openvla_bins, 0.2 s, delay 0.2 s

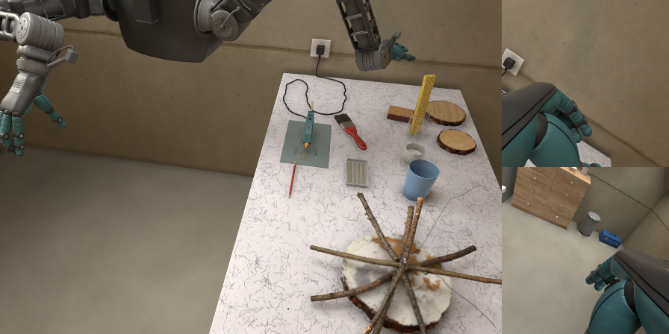R -475 -69 840, 5 78 62, -47 57 -67, 96, tips 15 -12 123, 21 106 124, 4 106 125, -13 107 122. L 508 -365 1205, 92 12 38, 22 64 -74, 35, tips 15 -22 124, 21 -72 125, 4 -72 125, -13 -73 122. Base. Camera 870, 0 -74 -67

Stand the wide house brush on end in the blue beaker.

128 128 128 128 128 128 255 128 128 128 128 128 128 128 128 128 128 128 128 128 128 128 128 128 128 121 128 139 130 126 116 130 128 142 118 129 139 122 128 128 128
